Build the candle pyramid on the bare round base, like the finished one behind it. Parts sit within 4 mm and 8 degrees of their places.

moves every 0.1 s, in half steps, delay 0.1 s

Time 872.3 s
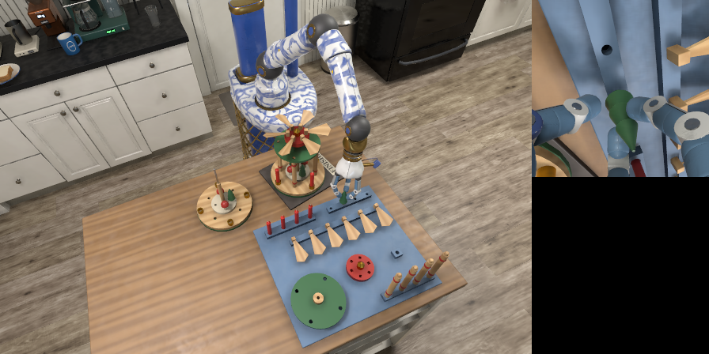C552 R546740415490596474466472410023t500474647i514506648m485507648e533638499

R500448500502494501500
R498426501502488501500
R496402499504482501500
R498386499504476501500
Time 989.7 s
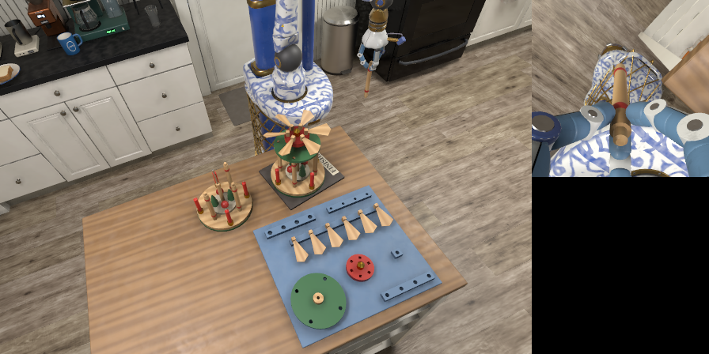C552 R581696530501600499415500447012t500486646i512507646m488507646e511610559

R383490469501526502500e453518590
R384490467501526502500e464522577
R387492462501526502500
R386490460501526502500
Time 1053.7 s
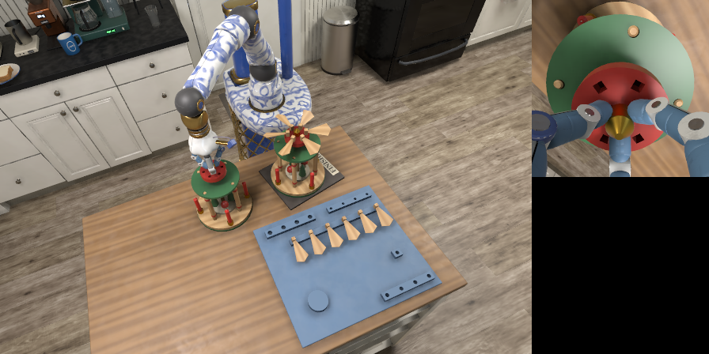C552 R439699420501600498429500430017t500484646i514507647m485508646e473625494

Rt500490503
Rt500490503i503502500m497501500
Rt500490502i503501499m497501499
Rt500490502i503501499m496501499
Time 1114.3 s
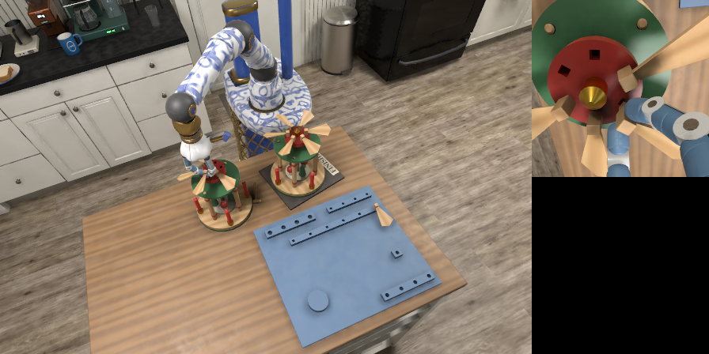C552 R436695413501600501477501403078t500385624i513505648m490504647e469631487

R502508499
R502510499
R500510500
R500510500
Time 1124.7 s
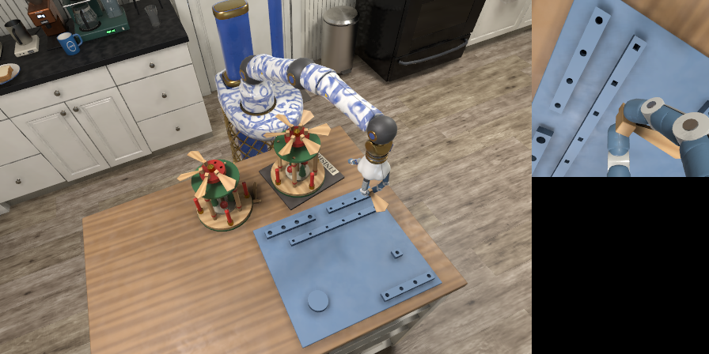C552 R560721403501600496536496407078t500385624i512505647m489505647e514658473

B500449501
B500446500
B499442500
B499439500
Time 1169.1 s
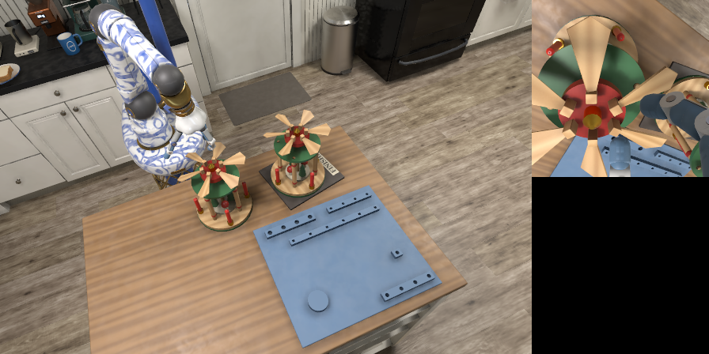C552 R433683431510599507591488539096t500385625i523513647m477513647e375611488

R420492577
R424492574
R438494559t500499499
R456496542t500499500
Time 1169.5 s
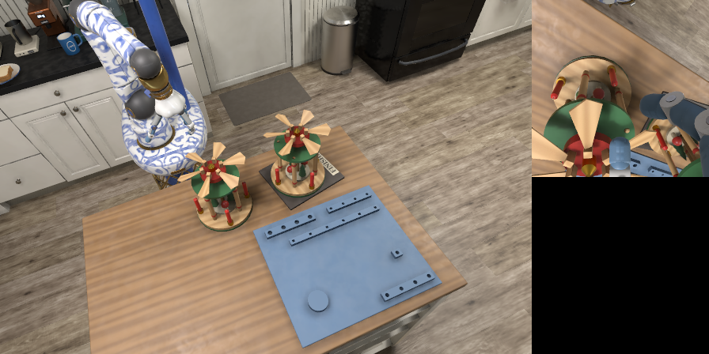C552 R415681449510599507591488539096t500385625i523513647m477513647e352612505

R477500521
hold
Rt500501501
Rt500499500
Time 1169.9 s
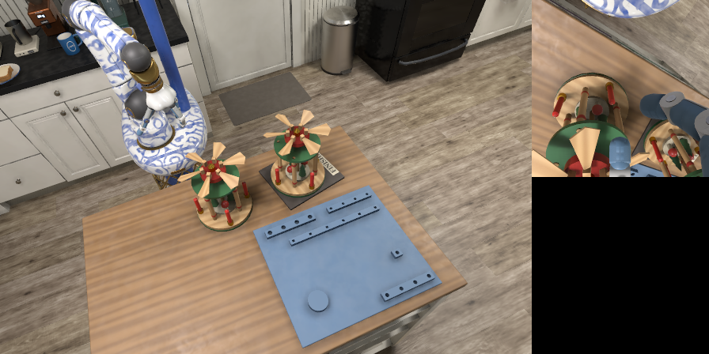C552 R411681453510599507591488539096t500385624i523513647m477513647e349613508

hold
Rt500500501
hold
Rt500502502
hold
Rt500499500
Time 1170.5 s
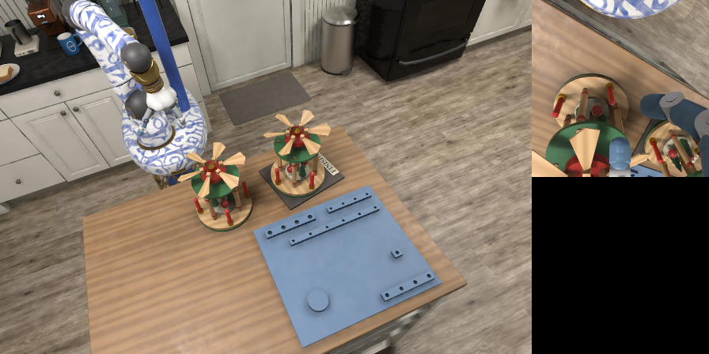C552 R411681453509599508591488539096t500385625i523513647m477513647e349613507

hold
Rt500499499
Rt500501501
Rt500500501
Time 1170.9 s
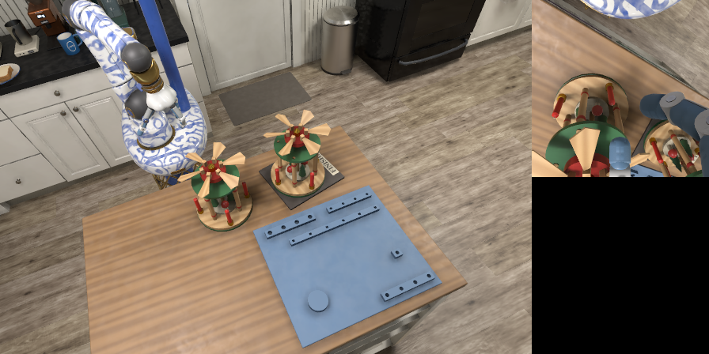C552 R411681453509599508591488539096t500385625i523513647m477513647e349613507

hold
hold
hold
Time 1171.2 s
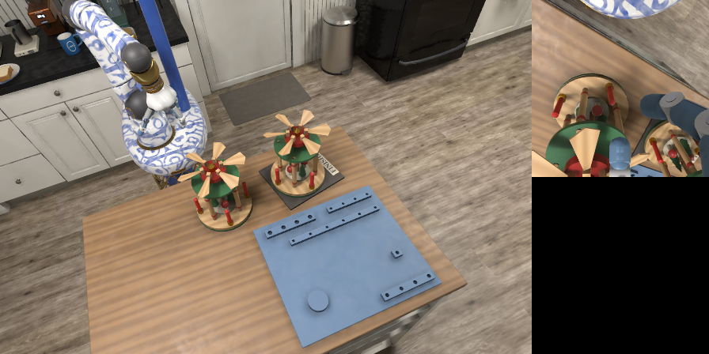C552 R411681453509599508591488539096t500386626i523513647m477513647e349613507

hold
Rt500499500
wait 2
Rt500501501
Rt500500501
Rt500499500
hold
Rt500500499
Rt500501501
Rt500499500
Rt500500501
Rt500499500
Rt500501501
hold
Rt500501501
Rt500500499
done
